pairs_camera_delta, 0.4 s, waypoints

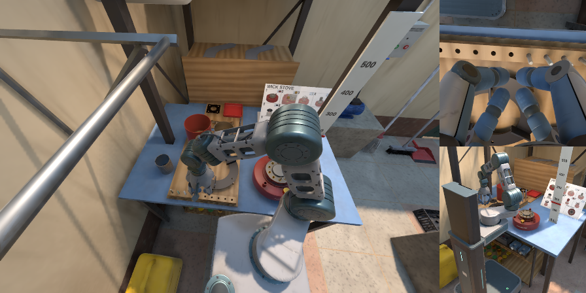R -77 182 685, 1 61 79, -66 -59 46, 18, tips 0 -19 158, 19 0 157, 0 18 158, -19 0 158. Base. Head 7 53. Camera 793, 0 -61 -79

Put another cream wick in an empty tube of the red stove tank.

position x=-30 y=+41 z=+48 rotation rx=+0.1 ry=-0.5 rz=+0.3 grip=-1 thumb thumb_x=+0 thumb_y=-1 thumb_z=+0 index index_x=+1 index_y=+0 index_z=+0 middle middle_x=+0 middle_y=+0 middle_z=+0 ring ring_x=-1 ring_y=+0 ring_z=+0
